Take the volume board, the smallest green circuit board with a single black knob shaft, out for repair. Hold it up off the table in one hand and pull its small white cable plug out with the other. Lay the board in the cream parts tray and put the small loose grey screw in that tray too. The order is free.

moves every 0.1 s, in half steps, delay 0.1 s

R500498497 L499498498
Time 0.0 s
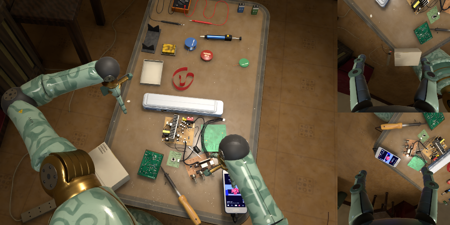C565 R537715307500600500445500584083t500451596i500549597e554679247 L460727368500600500555500416083t500550596i500451597e401691346

R500502497 L499502498e505504503
R499514498e501530504 L500512497e507524502
R499528498e504554507 L500524497e508546501
R499538498e505566509 L500536497e510562499
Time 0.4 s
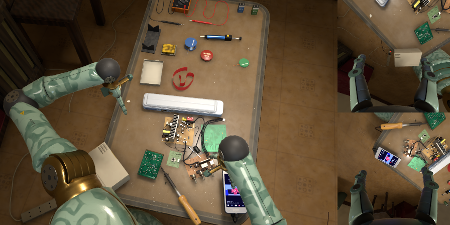C565 R537719307500600500445500584083t500450596i500549597e555685247 L460730368500600500555500416083t500550596i500451597e401697345

R500546497e505570509 L499546498e509566498
R500554497e505572506 L499554498e509566498
R500552497500500500500e505568506 L500552497e509564498
R499544498e506558508 L499542498e510560499
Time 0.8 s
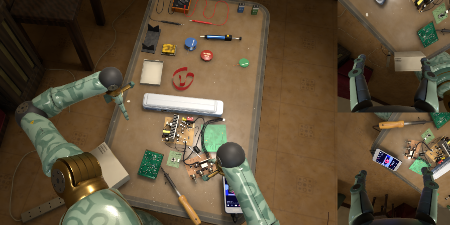C565 R538731307500600499445500584083t500450596i500549597e556701249 L460742368500600500555500416083t500550596i500451597e403712344

R499542498e506556508 L499540498498500501500e510558499
R499538498e506554508 L499538498e508554501
R500538497e506554508 L499538498e507552499
R500538497e506554508 L500538497e507552499
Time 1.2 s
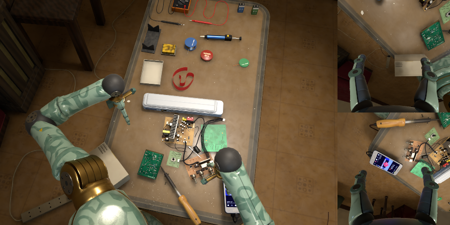C565 R538740307500600499445500584083t500450596i500549597e558713250 L460751368499600499555499416083t500550596i500451597e404725344

R499538498e506554508 L500538497e509554498
R499538498e506552508 L499536498e509552498
R499536496e506552508 L497536497502500499500e506550498
R499534496e506552508 L497536497e509554498
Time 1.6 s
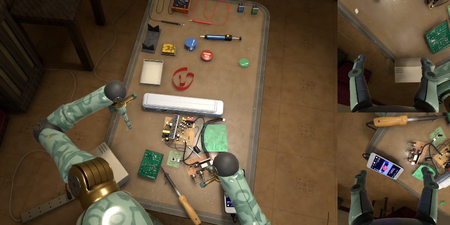C565 R537749307500600499445500584083t500450596i500549597e559725251 L460760368500600499555500416083t500550596i500451597e406737343

R499528498e506550510 L499530498e511554501
R499518498e503538510 L499518498e511540504
R499504498e502520506 Le505518503
L500498497
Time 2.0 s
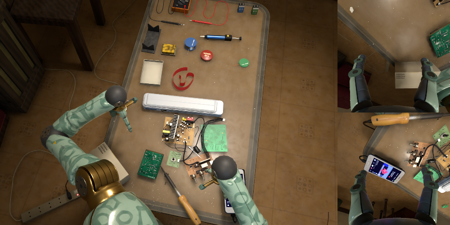C565 R537753307500600500445500584083t500450596i500549597e560733253 L460764368500600500555500416083t500550596i500451597e407746342

hold
hold
hold
hold
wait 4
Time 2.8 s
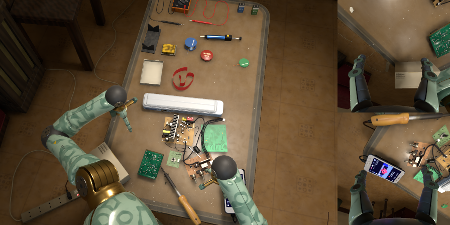C565 R537753307500600499445500584083t500450596i500549597e560733253 L460764368500600499555500416083t500550596i500451597e407746342

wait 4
R496502501504490499500t500504500i500494500e502492496 L514502488504508492500t500496500i500506500e497494500
R492506506507478499500t500512500i500488500e506482495 L533506477504516483500t500488496i500512496e492488496
R490508513510462502500e508472494 L553510464505526472500t500488495i500512495e489484499
R487512519513450503500t500510499i500490499e509468495 L570514452506536464500t500489493i500512491e495496497
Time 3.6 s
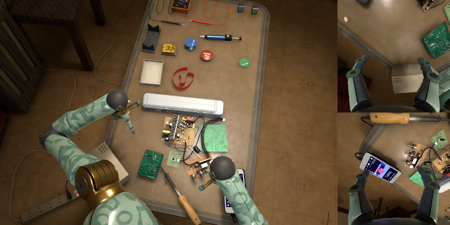C565 R536754309499600504432496573068t500460597i500539597e561729252 L467766363512599502544496410066t500539594i500462595e406744342

R485514523515442503500t500507500i500489500e503484500 L579516447507542458500t500489490i500511490
R484516524515438503500t500506500i500489500e498504504 L584518445507544455500t500488492i500510492
R484516524515438503500t500505500i500488500 L586520444508544454500t500490495i500510496
R484516524517438504500t500505500i500488500 L586518444510542455500t500492498i500510498
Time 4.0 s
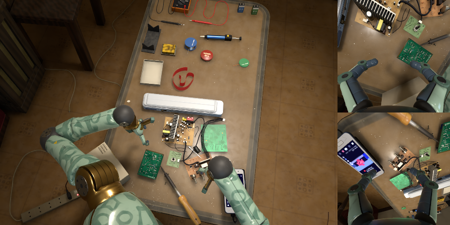C565 R533758315493599514407489535048t500468597i500527597e561728253 L486770351544590497510492401040t500526585i500474585e407748340

R484514524518438503500t500506500i500489500 L587518445510542455500t500490499i500502499
R484514524517438502500t500507500i500495500 L583522449508542457500t500487496i500509496
R484516524517438502500t500508500i500496500e489526512 L560536460504532468500t500495499i500503499
R484516524515438503500t500508500i500499500 L536550475502520480500t500493498i500512496
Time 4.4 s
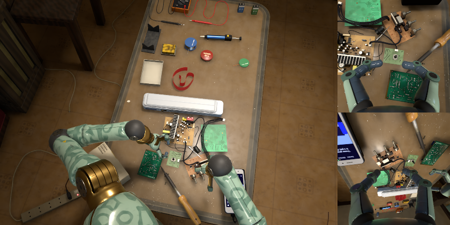C565 R529762321483596520402485486032t500476597i500518597e559732255 L503776340566574485480499402020t500514582i500482583e413755341

R485514523515438503500t500507499i500486496 L518548487502510490500t500491496i500516491
R484514524518438503500t500504500i500499500 L505536496t500488494i500519488
R484516524518438503500t500509498i500488496 L499520498t500507503i500494504
R485516526515438503500t500502500i500505501
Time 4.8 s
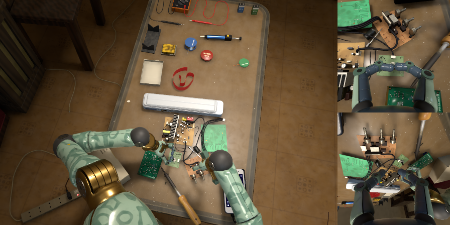C565 R525765327470593521420488441018t500483596i500512596e557736259 L506784339569571483475501403000t500507580i500496577e414758338

R485516526515438503500
R484516524517438502500i500507502
R485514523517442502500 Li500497501
R487512522514448501500
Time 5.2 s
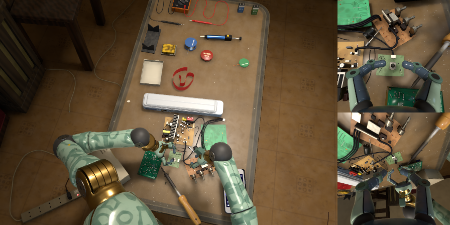C565 R522769333460590516455495411021t500484596i500516597e552738265 L506784339569571483475501403023t500518584i500484584e414758338

R489508515511460501500
R494504508507474502500
R497502503503488500500
hold
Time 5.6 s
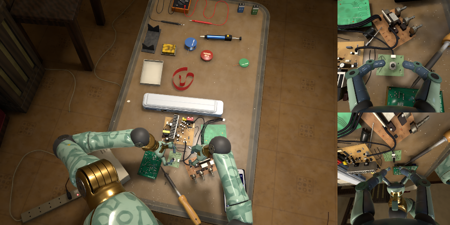C565 R520771335456589511475500403021t500484596i500516597e550739268 L506784339569571483475501403024t500518584i500483585e414758338

R499498498
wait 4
R500496497
R499496496 L499496498
hold
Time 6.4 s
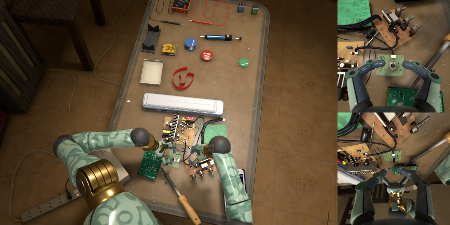C565 R520770335456589511475500403021t500484596i500516597e550739268 L506784339569571483475501403024t500518584i500483585e414758338

hold
hold
L500516497
L497534497
L497540497499498498500
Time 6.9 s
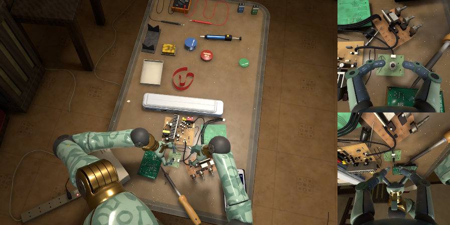C565 R520770335456589511475500403021t500484596i500516597e550739268 L506787339569571483475501403024t500518584i500483585e414759337

L499536498
L499528498500500500500
L499518498
L502508499
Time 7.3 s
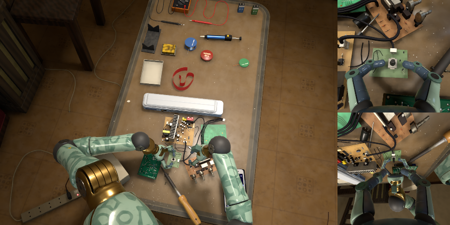C565 R520770335456589511475500403021t500484596i500516597e550739268 L505794339569570483476500403024t500518584i500483585e414761335

hold
L499500498
Lt500494500i500505500
hold
hold
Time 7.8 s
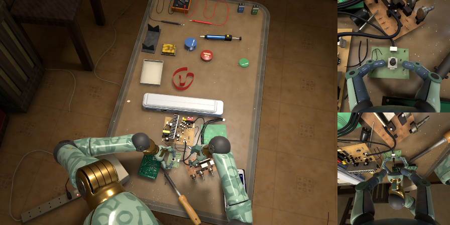C565 R520770335456589511475500403021t500484596i500516597e550739268 L506795339569570483476500403019t500515584i500485584e414761335

Li500505500
hold
Lt500498501i500500501
Lt500499500i500499500
Lt500496497i500509495
Lt500491493i500518487
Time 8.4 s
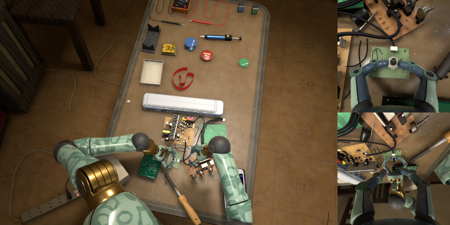C565 R520770335456589511475500403021t500484596i500516597e550739268 L506795339569570483476500403010t500510583i500489584e414761335

Lt500487490i500522481
R499498498 Lt500491494i500517488
R490504501501498502500 L499490498t500495497i500511494
R481510503 L499482498
R477514504 L502478499
R475516505 L503476497
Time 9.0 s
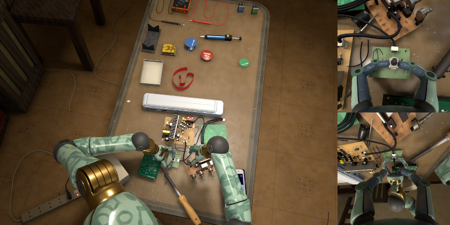C565 R518772336456589511476500403021t500484596i500516597e548740269 L506793339569570483476500403010t500511583i500490584e414760335

R478514505 L506468498
R484508503 L507462496
R490504501 L507468496
L506474498
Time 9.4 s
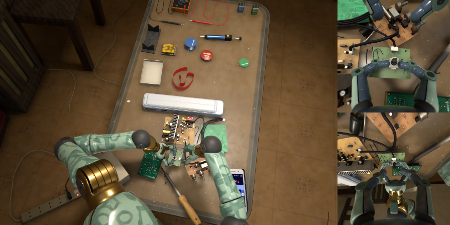C565 R514775337456589511476500403021t500484596i500516597e546742271 L507786338569570483476500403010t500511583i500490584e415760338

L502484499
L499494498
hold
hold
R496508498
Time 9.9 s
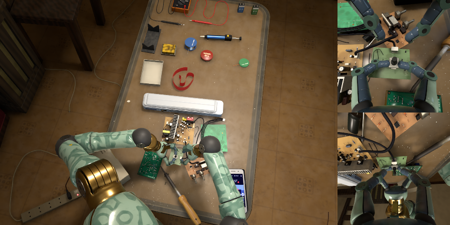C565 R513775337456589511476500403021t500484596i500516597e546742271 L508784338569570483476500403010t500511583i500490584e415759338

R493518498498500501500
R493518498
R496516498
R496516498500502500500
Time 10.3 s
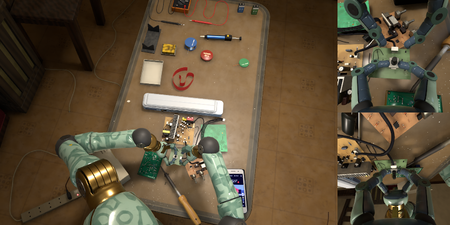C565 R512779337455589511476499403021t500484596i500516597e545744271 L507784338569570483476500403010t500511583i500490584e415759338

R499512498
hold
R499500498
Rt500504500i500495500
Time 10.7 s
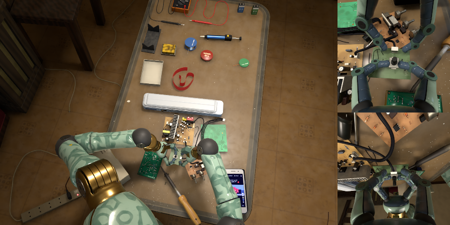C565 R512781337455589511475499403021t500484596i500516597e545745271 L507784338569570483476500403010t500511583i500490584e415759338

hold
Rt500504500i500495500
Rt500504500i500495500
Rt500504500i500495500
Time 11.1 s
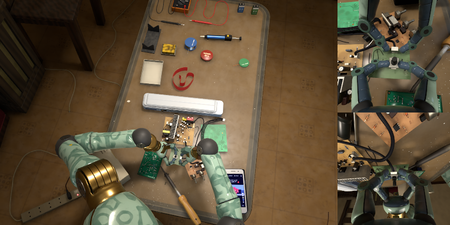C565 R512781337455589511475499403013t500488596i500512597e545745271 L507784338569570483476500403010t500511583i500490584e415759338

Rt500504500i500495500
Rt500504500i500495500
Rt500501500i500498499
Rt500511494i500482490
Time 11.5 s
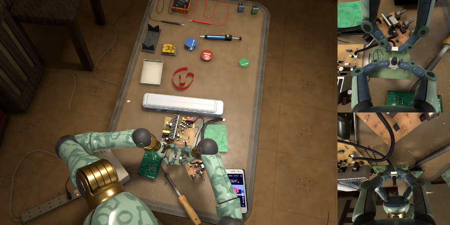C565 R512781337455589511475499403007t500491597i500509598e545745271 L507784338569570483476500403010t500511583i500490584e415759338

Rt500520487i500470477
Rt500526480i500465466
R500490497t500525481i500466467
R503484497i500466468e505486503
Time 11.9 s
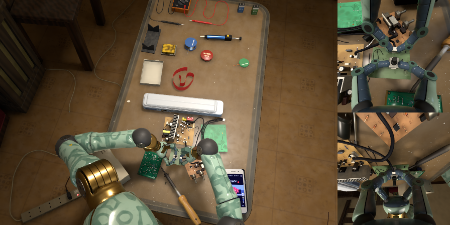C565 R512781337455589511475499403003t500493595i500506596e545744271 L508784338569570483476500403010t500511583i500490584e415759338

R503480497
R503480497 Lt500493495i500512492
R503480497 Lt500494496i500511493
R503482497 Lt500495497i500510494
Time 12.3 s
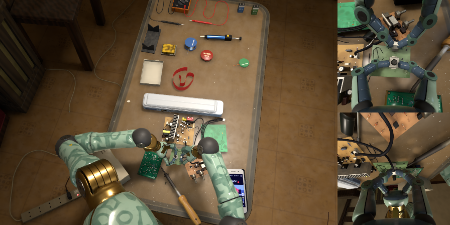C565 R512777337455589511475499403003t500493595i500507596e546742271 L507784338569570483476500403010t500511583i500490584e415759338

hold
hold
Lt500493497i500512494
hold
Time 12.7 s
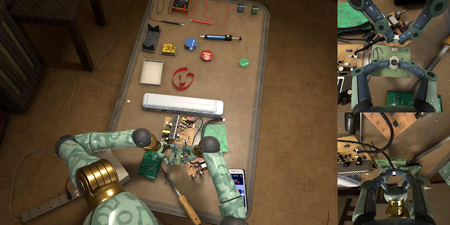C565 R513776337455589511475499403003t500493595i500507596e546741271 L507784338569570483476500403010t500511583i500490584e415759338

hold
L486490502
L471480509
R492508494 L458476525498490501500
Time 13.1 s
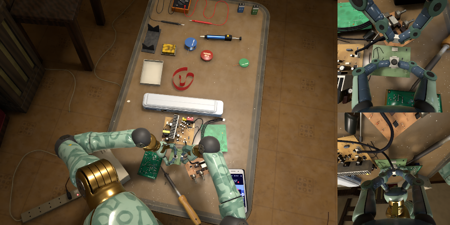C565 R513776337455589511475499403003t500493595i500507596e546741271 L505783339569570483476500403010t500511584i500490585e412756338

R487520490 L453476544498480501500
R488530489 L464484564500468503500
R491536492 L477494579500456503500
R493536495 L482498585500452503500
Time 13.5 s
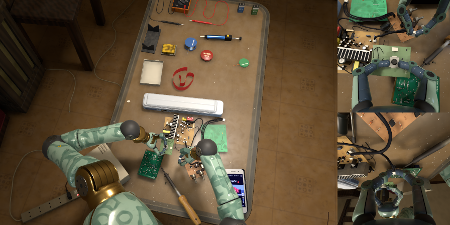C565 R510781335455589511475499403003t500493595i500507596e545745270 L497779351570572496495499400010t500511584i500490585e407754335

R497534497 L484498587500450503500
R500534497 L484498587498450504500
R500532497 L484496584498452504500
R499526498 L484496584500452503500
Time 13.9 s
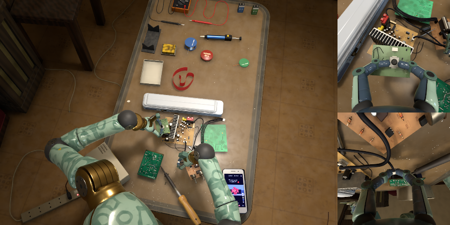C565 R510789335455589511475499403003t500494595i500507596e544749269 L494779371565573520532498405010t500511584i500490585e410757336

R499516498t500523483 L485498585500452503500
R500508497t500517489i500473479 L485498585500452503500
Rt500503498i500491495 L484498587500450503500
Rt500491501i500507500 L485498585498450504500
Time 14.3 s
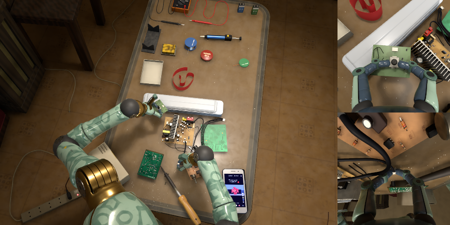C565 R510793335455589511475499403003t500493595i500507596e543750269 L490779391552575542565498424010t500511584i500490585e417759340

Rt500490501i500510500 L485496585498452504500
Rt500490501i500511501 L485496585500452503500
R499494498t500495501i500507501 L484498587500452503500
R499478498t500499501i500502501 L485504588500454503500i500512492
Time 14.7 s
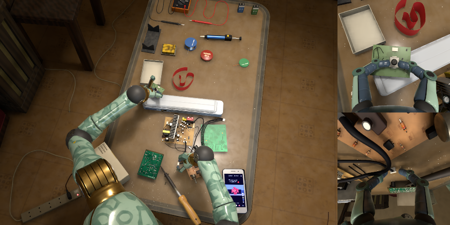C565 R510793335455589511475499403022t500483596i500516596e543750269 L487779411531577556588499453010t500511584i500490585e428759348

R499458498t500501500 L485510588500458503500
R499436498 L484516584500464503500t500491494i500514490
R500422497 L486522577500470503500t500490493i500516488
R500434497 L491518557500480503500t500488492i500518486
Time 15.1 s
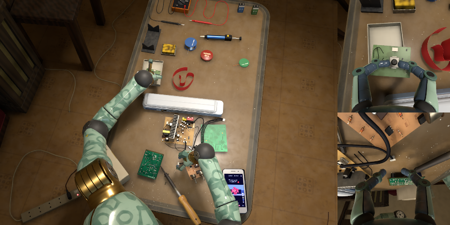C565 R510782335455589511475499403023t500483596i500516597e546745269 L483783431511578562598501481010t500511584i500490585e442757354

R499454498e508474509 L493510535501488502500t500487490i500520483
R497474500 L494504515500494500500t500488491i500519484
L498500501500498500500t500492495i500513491
Lt500493496i500512492
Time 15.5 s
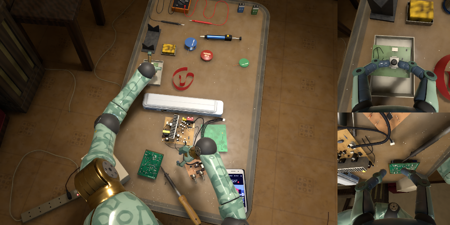C565 R510774335455589511475499403022t500483596i500516597e547741270 L482785438505578562599502490010t500511584i500490585e447755356

hold
hold
L499512496500498500500
L499528493500496500500
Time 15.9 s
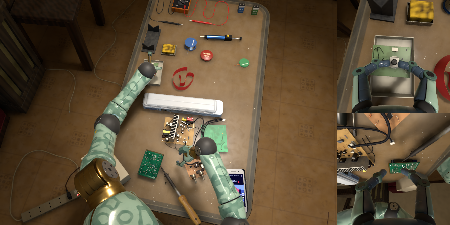C565 R510774335455589511475499403022t500483596i500516597e547741270 L482787438505578563600502490010t500511584i500490585e447755356

L499530493500496500500
R500498497 L499524496
L499518496
L500514497
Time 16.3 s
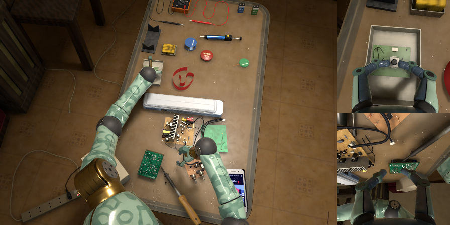C565 R510774335455589511475499403022t500483596i500516597e547741270 L482793437504578563600502492010t500511584i500490585e449757355

hold
L500498497
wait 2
R507494486499502498500t500489500i500512499 Lt500496498i500507496
R517490473498504494500t500480500i500520499 Lt500500501i500501500
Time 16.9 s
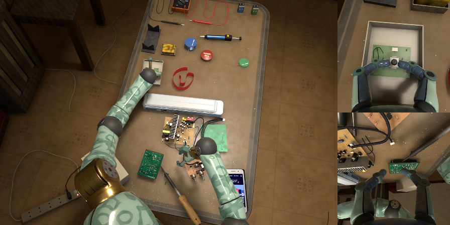C565 R510774335455589511475499403023t500483596i500516597e548741269 L482794437504578563600502492010t500511584i500490585e449757355

R529486457498506491500t500482500i500518500 Lt500502500i500498500
R539480444497510490500 L497496497t500505500i500496500
R546476433495512488500i500505500 L497480497t500507501i500493500e494492505
R549476428494512487500 L500460497t500507501
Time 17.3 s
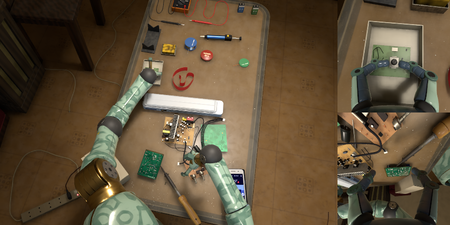C565 R518771325462592511469499405060t500464596i500535597e555739259 L482793437504578562600502492015t500514584i500488585e448757355

R549474425496512485500 L501444492t500503500i500496500
R551474426496512485500 L502436483500502500500t500496499i500502499
R546478433495512488500 L505440456497508503500
R538482442497510490500 L508452428491512505500t500496500i500503500
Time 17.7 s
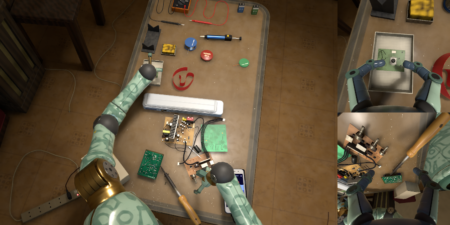C565 R529765309473596511460499408062t500464596i500536597e562735244 L483782434504578562600502490021t500516584i500484585e443755355

R528484456496508493500 L511474407485516507500i500502500e459508485
R518488472498506494500 L512492396482518510500e463508484
R508494485 L512498393481520511500
L514500395479520509500
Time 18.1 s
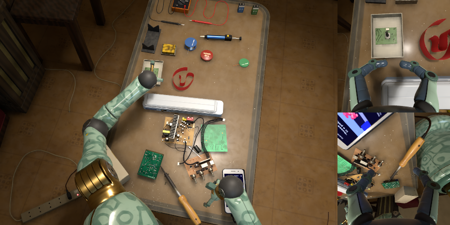C565 R534763301479597510455500411062t500463596i500536597e564733238 L485777413506585552597507478016t500514585i500487585e434757352

L514500395479520509500
L514500395479520512500
L515500393479520512500e492500496
L515500393479520509500e485480510
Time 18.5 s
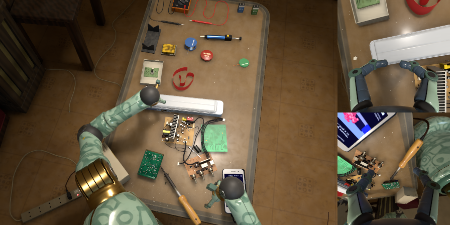C565 R534763301479597510455500411062t500463596i500536597e564733238 L488778390506593537592510461016t500514585i500487585e431759349

L514500395479520509500e485470520
L514502395479520509500e496468524
L514500395479520509500e509472524
L512500393479520509500e522480520
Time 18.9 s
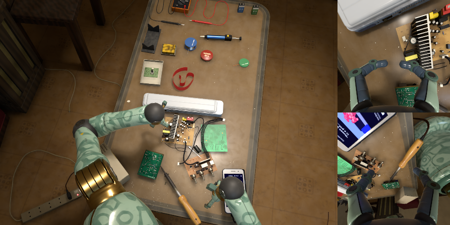C565 R534763301479597510455500411062t500463596i500536597e564733238 L491779366503598522584510446016t500514585i500487585e430753353

L514500395481520511500e534490519
L514500395479520512500e547500516
L515500393478520511500e556508511
L515502393479520509500e562514506
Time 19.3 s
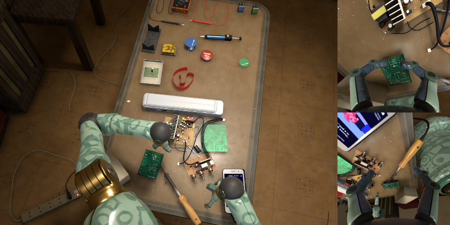C565 R534763301479597510455500411062t500463596i500536597e564733238 L494779342496600506573507433016t500514585i500487585e439752357

L515502396479520509500e568514503
L513506403482518510500e568512500
L508522428487514506500e546512496
Re500494500 L505540456491508505500e519518489
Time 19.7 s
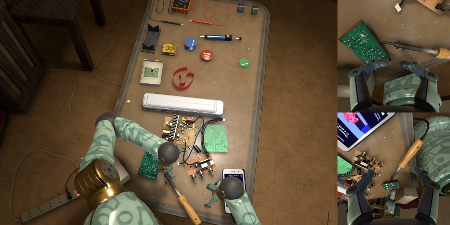C565 R534763300479597510455500411062t500463596i500536597e564733238 L497781320489599494563502422016t500514585i500487585e452755357

L502544480
L499536496
L500520500
L500506500
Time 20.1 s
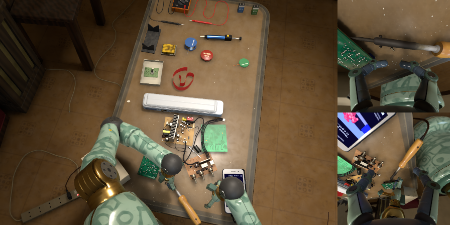C565 R534763300479597510455500411062t500463596i500536597e564732238 L497789317487599491561501421016t500514585i500487585e451757355

hold
hold
L499510498500504500500
L498522501500508500500
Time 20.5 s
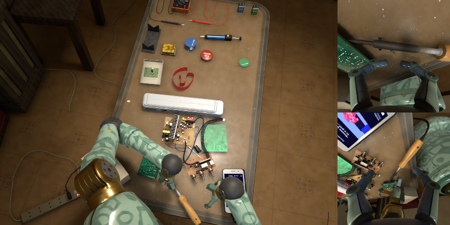C565 R534763300479597510455500411062t500463596i500536597e564732238 L498791317487599491560501420016t500514585i500487585e451758354

L498524501
L500518500503502500500
L499514498
L499514498500500500500
